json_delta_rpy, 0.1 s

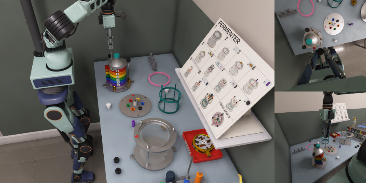R 326 5 351, 0 1 -100, 0 -100 -1, 25. Base. Camera 235 -1204 1065, 15 73 -67, 98 -20 0

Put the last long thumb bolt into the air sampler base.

{"arm": {"position": {"x": 0.0, "y": 0.0, "z": -11.9}, "grip": 0.00}}
